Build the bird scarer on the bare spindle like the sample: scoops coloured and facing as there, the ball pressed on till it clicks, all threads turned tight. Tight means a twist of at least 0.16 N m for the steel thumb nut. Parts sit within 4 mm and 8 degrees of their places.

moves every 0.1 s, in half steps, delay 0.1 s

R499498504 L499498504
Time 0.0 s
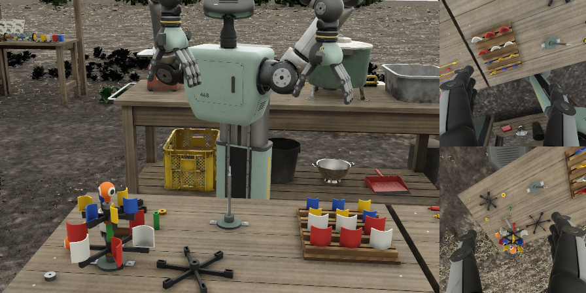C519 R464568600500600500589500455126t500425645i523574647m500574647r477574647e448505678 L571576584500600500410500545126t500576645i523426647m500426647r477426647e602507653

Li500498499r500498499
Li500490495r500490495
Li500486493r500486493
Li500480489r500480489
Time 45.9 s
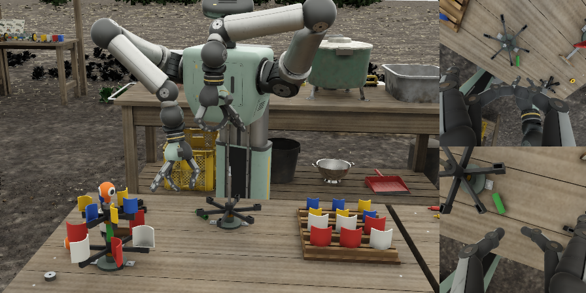C519 R472661619518595474406509468028t500476645i523603629m500522647r477603629e406542659 L495609604500600500411500455000t500510628i523409638m500496630r477406636e569522605

R532540503488458510500
R518534503493476504500
R505522503496490501500 Lt500498499
R501508502
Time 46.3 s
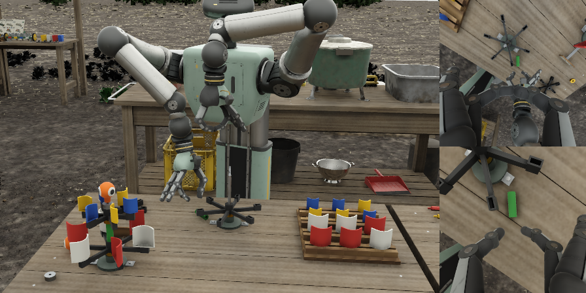C519 R478669619519594472417500444028t500476645i523603629m500522647r477603629e412548652 L496609604500600500411500455000t500510628i523409638m500496630r477406636e569522605

hold
hold
hold
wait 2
R505506494500502500500
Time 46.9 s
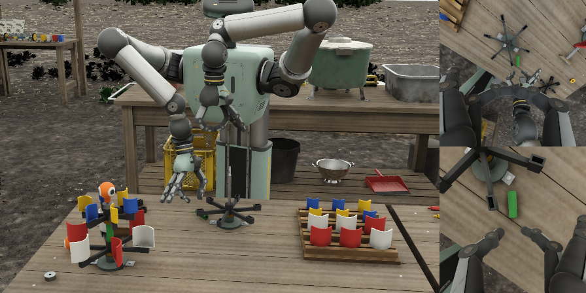C519 R478669619519594472418500443028t500476645i523603629m500522647r477603629e412549651 L496609604500600500411500455000t500510628i523409638m500496630r477406636e569522605

R509514487500504500500
R514520483500504500500
R515522481500504500500e519520481
R513522481e520518483
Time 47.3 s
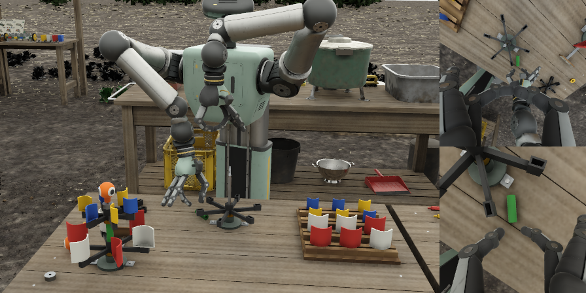C519 R479672616519594472416500445028t500476645i523603629m500522647r477603629e415552649 L495609604500600500411500455000t500510628i523409638m500496630r477406636e569522605

R514522483
R509518489
R505512494
R500508500
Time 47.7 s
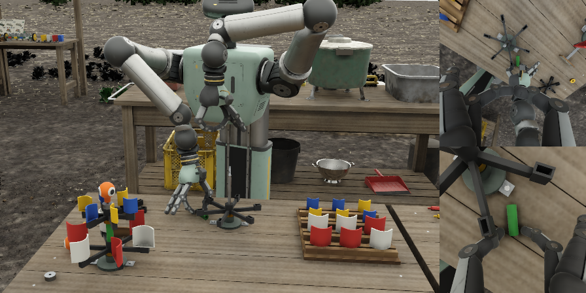C519 R482677612518594472416500446028t500476645i523603629m500522647r477603629e419555646 L496609604500600500411500455000t500510628i523409638m500496630r477406636e569522605

R500506500
R498506501 L499500502
Rt500499500 Lt500499499
hold
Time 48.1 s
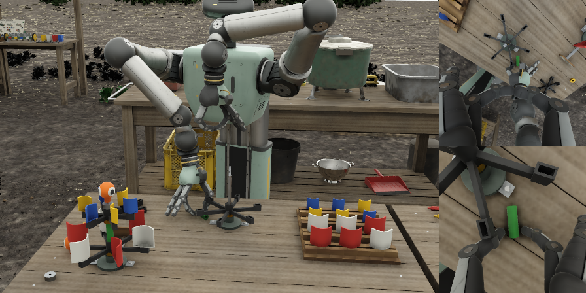C519 R482678612519594471416500446027t500477645i523603629m500522647r477603629e419556645 L495609605500600500411500455000t500510628i523409638m500496630r477406636e568522605

hold
R498502501t500499501
R501498502t500500501m500499500
Rt500504500m500496500
Rm500495500
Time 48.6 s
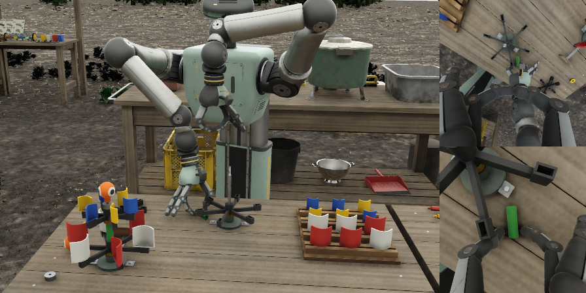C519 R482678612519594472416500446028t500476645i523603629m500522647r477603629e419556645 L495609604500600500411500455000t500510628i523409638m500496630r477406636e568522605

Rt500505500
Rt500505500m500495500
Rm500495500
Rt500505500m500495500
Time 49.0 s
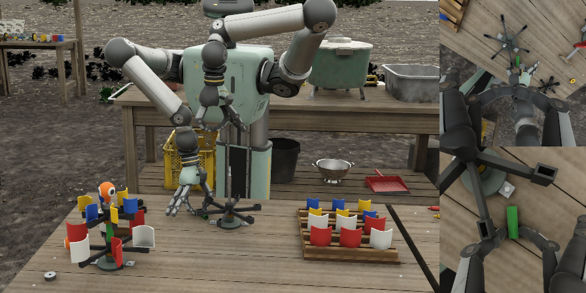C519 R483678612518594472416500446019t500480645i523603629m500517647r477603629e419556645 L495609604500600500411500455000t500510628i523409638m500496630r477406636e568522605

Rt500505500m500495500
R498500501t500502499m500496498 Lt500498499
Rt500506497i500496504m500489495r500496504
Rt500511495i500494505m500482491r500494505
